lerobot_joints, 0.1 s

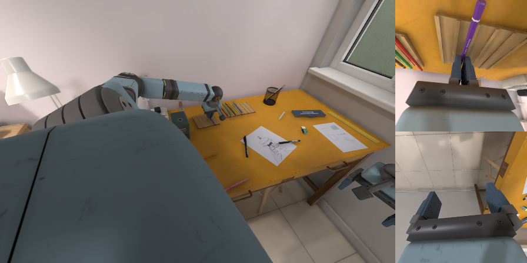R joints 81 9 -90 83 -98 87 -105, 588 52 182, 0 0 -100, 0 100 0, 94. L joints 21 74 -38 83 57 -73 93, 499 738 42, 3 32 -95, -99 10 0, 6. Torso joints 275. Camera 104 75 602, 32 67 -67, 90 -43 0
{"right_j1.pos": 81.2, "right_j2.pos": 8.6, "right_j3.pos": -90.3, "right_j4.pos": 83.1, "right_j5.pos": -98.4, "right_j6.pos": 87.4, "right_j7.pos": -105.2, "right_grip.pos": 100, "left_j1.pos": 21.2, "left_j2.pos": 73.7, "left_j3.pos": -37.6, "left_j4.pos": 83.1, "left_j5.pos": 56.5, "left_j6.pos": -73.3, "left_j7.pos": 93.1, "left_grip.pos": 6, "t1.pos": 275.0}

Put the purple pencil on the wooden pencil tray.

{"right_j1.pos": 81.2, "right_j2.pos": 8.5, "right_j3.pos": -90.3, "right_j4.pos": 83.0, "right_j5.pos": -98.4, "right_j6.pos": 87.4, "right_j7.pos": -105.3, "right_grip.pos": 100, "left_j1.pos": 21.2, "left_j2.pos": 73.4, "left_j3.pos": -37.7, "left_j4.pos": 82.6, "left_j5.pos": 56.4, "left_j6.pos": -73.0, "left_j7.pos": 92.8, "left_grip.pos": 0, "t1.pos": 274.9}
